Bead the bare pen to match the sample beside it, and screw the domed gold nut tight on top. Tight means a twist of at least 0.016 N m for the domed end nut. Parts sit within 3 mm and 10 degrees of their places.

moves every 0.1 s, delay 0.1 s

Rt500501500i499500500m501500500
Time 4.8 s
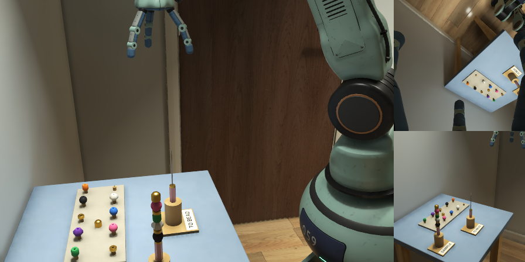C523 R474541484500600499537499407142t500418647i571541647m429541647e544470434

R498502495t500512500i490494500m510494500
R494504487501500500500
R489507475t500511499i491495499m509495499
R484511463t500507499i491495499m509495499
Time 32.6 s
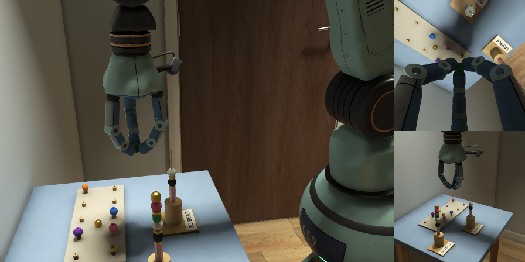C523 R478564392499600499532500405008t500488646i510506647m490506646e553467415

R529502520
R517503512
R506502505500501499500
R501501501
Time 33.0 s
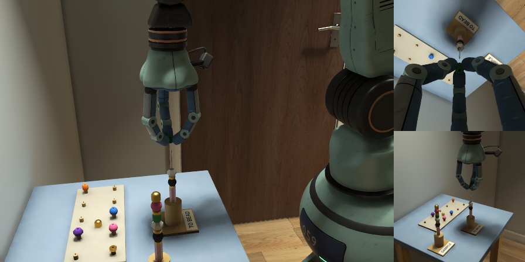C523 R489564400499600500531500405008t500488646i510506647m490506646e565464419

hold
hold
R500502500
R500505500
R500507500
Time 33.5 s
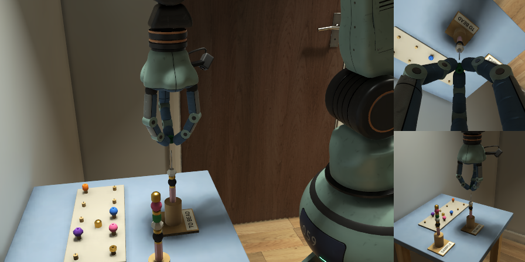C523 R489564400500600500530500405008t500488646i510506647m490506646e565464419

R500508500
R500507500
R500504500
R500504500
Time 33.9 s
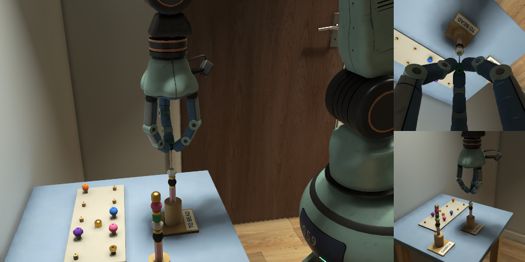C523 R489568400500600500530500405008t500488646i510506647m490506646e564464419

R500504500
R500506500
R500508500
R500511500i493495496m506497497
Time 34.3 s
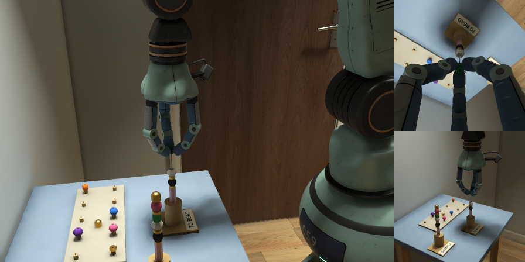C523 R489570400500600500530500405008t500488646i510506647m490506646e563464418

R500515500
R500514500
R500510500i493496496m505497497
R500506500t500502499i497498498m503498499
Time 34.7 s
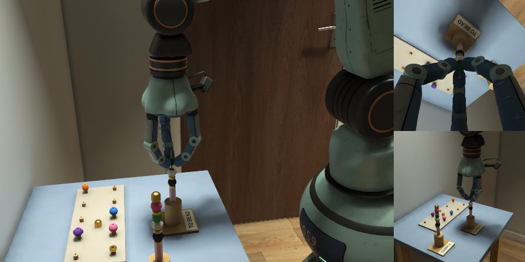C523 R489575400500600500530500405008t500488646i510506647m490506646e560465418

R500503500t500499500i501500500m500501500
Rt500498500i502501500m498501500
R500501500t500496500i504502500m496502500
Rt500494500i505503500m495503500
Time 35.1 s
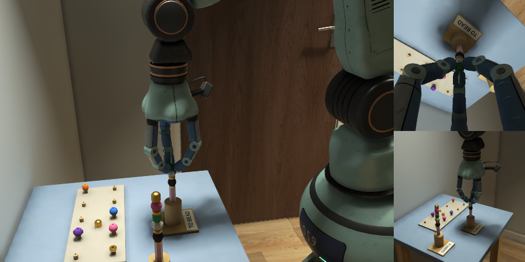C523 R489577400500600500530500405011t500487647i512506647m489506647e559465417

hold
Rt500497500i502502500
R500497500
R500489500
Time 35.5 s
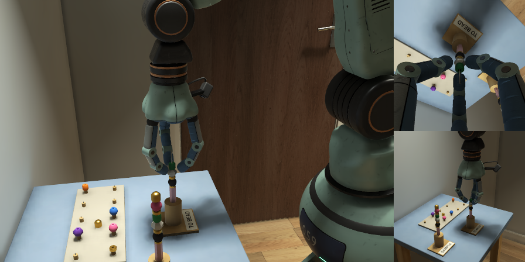C523 R489577400500600500530500405021t500481647i516509647m484509647e559465417

R499480498500499500500
R495472494500498500500
R488471488500497500500
R477485477500495500500
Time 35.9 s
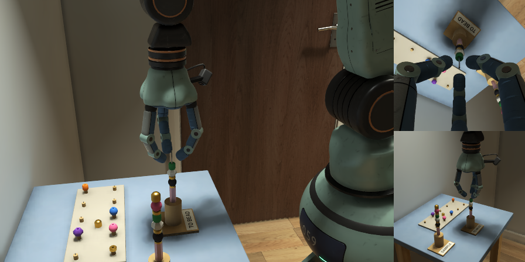C523 R488569399500600500531500405022t500481646i516509647m484509647e562464418

R468503469500493500500
R467516467500494500500
R471524470500495500500
R475532475500495500500
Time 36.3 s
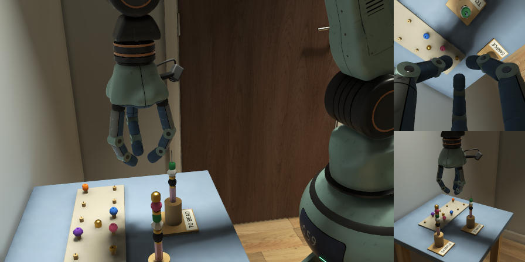C523 R476568387500600500539500408022t500481646i516509647m484509647e550468414

R480538480499495500500
R486543486499496501500
R490543491
R495533495500499501500
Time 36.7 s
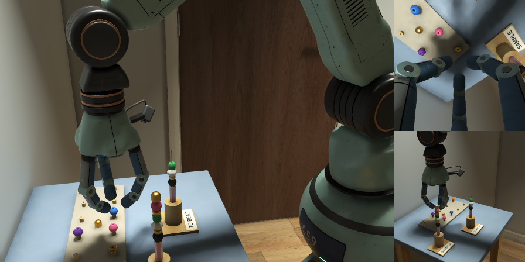C523 R467584377501600500546500411022t500481646i516509647m484509647e535476407

R498522498
R500510500
hold
hold
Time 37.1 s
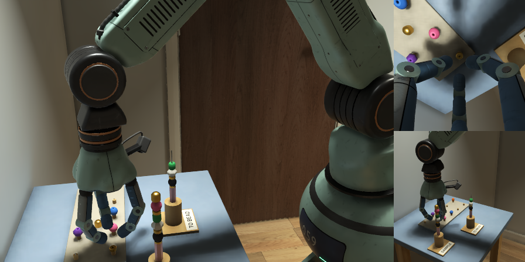C523 R466595376500600500547500412022t500481646i516509647m484509647e530480404

R500506500
R500512500
R500514500
R501513500
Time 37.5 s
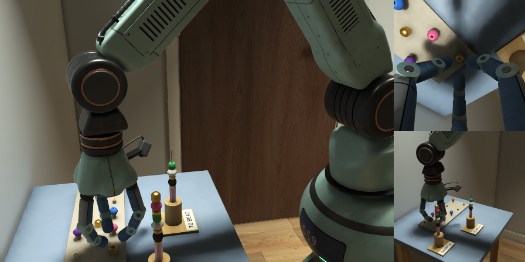C523 R466597376500600500547500412022t500481646i516509647m484509647e529481404

R501512500
R500510500t500505500i496497500m504498500
R499505500
R500503500t500505500i496497500m505497500
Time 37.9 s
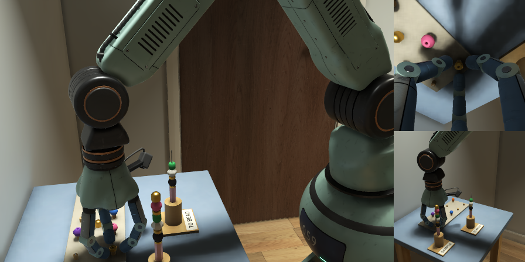C523 R466602376500600500547500411021t500482647i516509647m484509647e527483403

Rt500505500i495497500m505497500
Rt500505500i495498500m505497500
Rt500505500i495498500m505497500
Rt500502498i496498497m504498497
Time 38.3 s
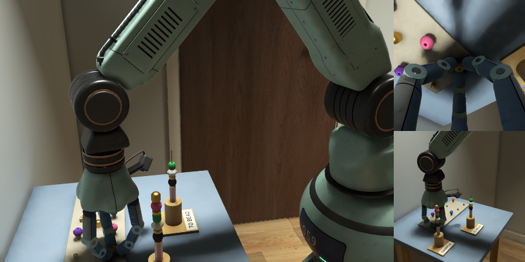C523 R466603376500600500547500411009t500488647i511506647m489506647e527483403

R500499500t500505497i492495495m508496495
R500494500
R500487500t500505497i494496496m507496496
R501474501500501500500m506496496
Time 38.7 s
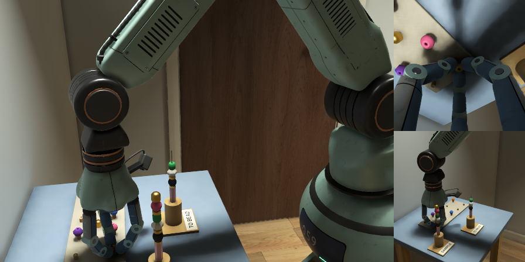C523 R466602376500600500547500411007t500488647i510506647m490506647e527483403

R503463502
R505456505500502500500
R508454509500504499500
R513455514500505499500
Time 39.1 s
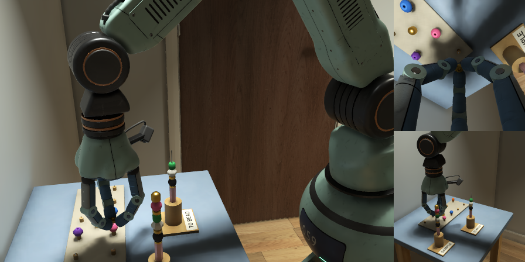C523 R467587377499600500545500411007t500488646i510506646m490506646e535477406

R518460518500505500500
R523467523500505500500
R527473526500505499500
R530482530500506499500
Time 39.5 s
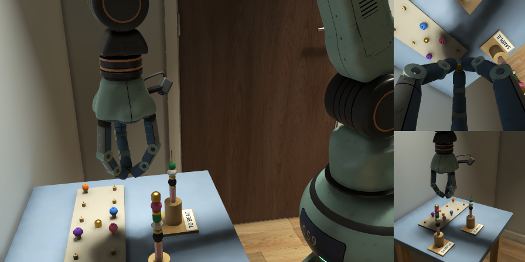C523 R475570385499600500538500408007t500488646i510506646m490506646e549469413

R530491530501506500500
R524498525
R516502517500501499500
R508503508
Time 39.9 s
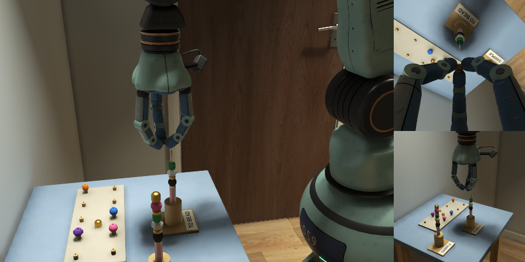C523 R487564397499600500531500405007t500488646i510506646m490506646e563464419

hold
R500500500
R500500500
hold
R500504500
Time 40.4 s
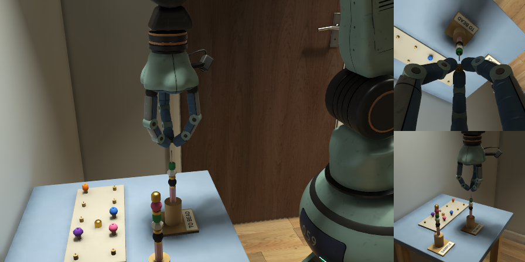C523 R489565400500600500531500405007t500488646i510506646m490506646e565464419

R500507500i494495497m505497498
R500507500
R500506500
R500506500
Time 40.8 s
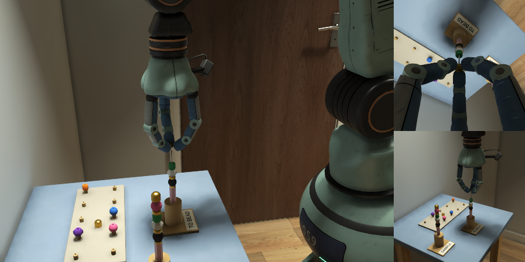C523 R489567400500600500531500405008t500488646i510505646m490506646e564464419

R500505500
R500504500
R500503500
R500504500
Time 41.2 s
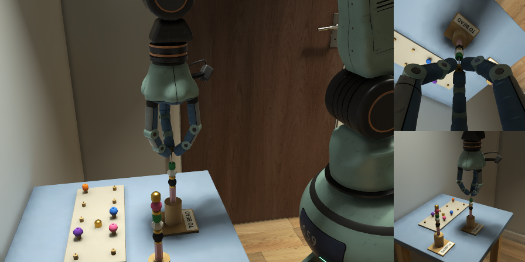C523 R489569400500600500531500405008t500488646i510505647m490506647e563464418

R500506500
R500508500
R500510500m506496497
R500508500
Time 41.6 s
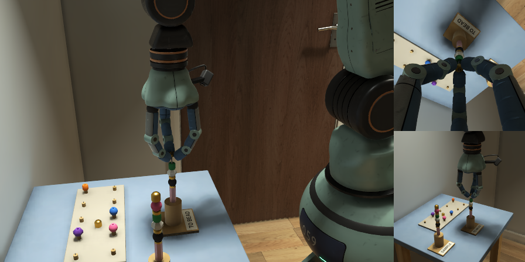C523 R489572400500600500531500405008t500488646i510505647m490506647e562464418

R500505500t500504498i495497497m504497497
R500503500t500501499i498499499m501499499
R500502500t500499500i501501500m499501500
Rt500497500i503502500m497502500
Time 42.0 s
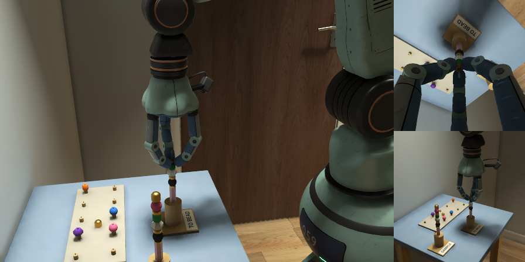C523 R489575400500600500531500405008t500488646i511505647m490506646e560465418

Rt500495500i505502500m496503500
Rt500493500i507504500m493504500
Rt500495500i505503500m495503500
hold
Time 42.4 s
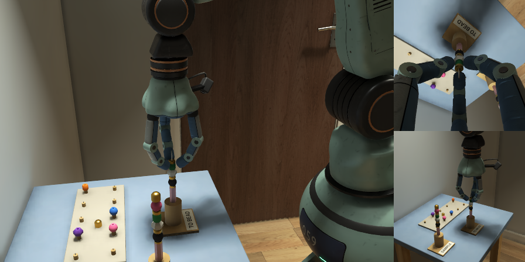C523 R489575400500600500531500405018t500482646i515507647m486508646e560465418

R500493500
R499482499i500501500
R491475496500499500500
R479472492500497500500
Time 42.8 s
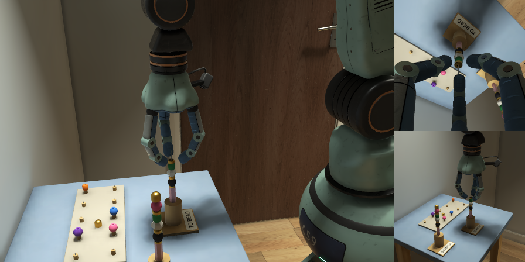C523 R489571400500600500531500405024t500480646i518510647m483510646e562464418

R467486487501496500500
R459507483500496500500
R460525484500496500500
R466537487500496500500
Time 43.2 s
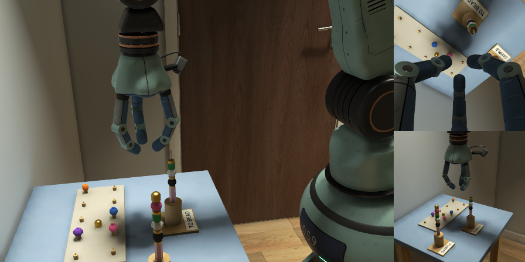C523 R476566394500600500536500407024t500480646i518510647m483510646e552467415

R475545490500497501500
R483549493500498501500
R491543496
R496532498
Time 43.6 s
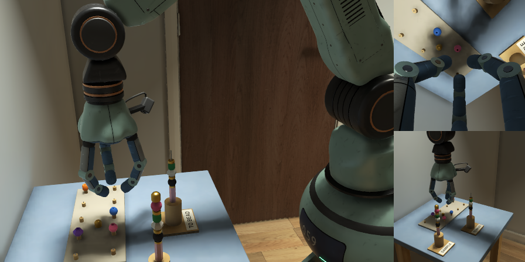C523 R464584389501600501540500408024t500480646i518510647m483510646e535476410

R499519499499500501500
R500507500
hold
hold
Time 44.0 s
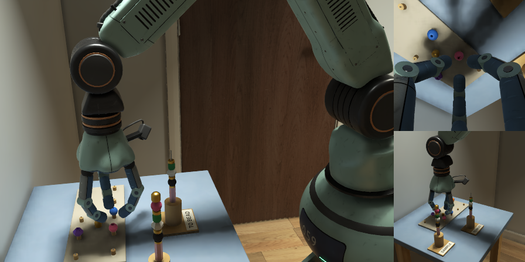C523 R463594389500600500540500408024t500480646i518510647m483510646e530479409

R500505500
R500511500
R500514500
R500514500
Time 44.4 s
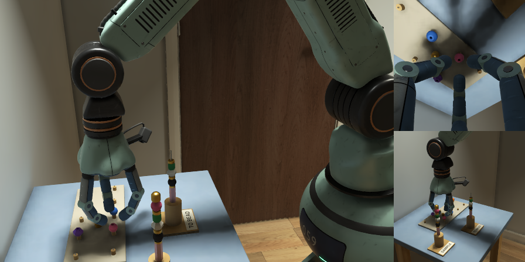C523 R463596389500600500540500408024t500480646i518510647m483510646e529480409

R500513500
R500509500t500504500i496497500m504498500
R500505500
R501503500i495497500m504498500
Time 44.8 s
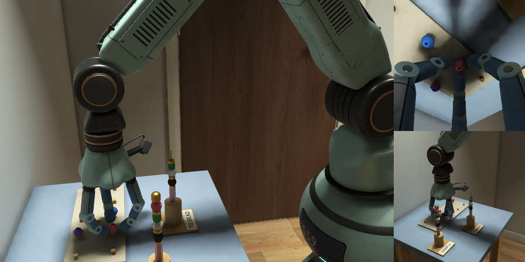C523 R463601389500600500540500408023t500480646i517510647m483510646e527482408

Rt500504500i495498500m504498500
Rt500504501i495498500m504498500
Ri495497500m504497500
Rt500501499i497498498m502499498
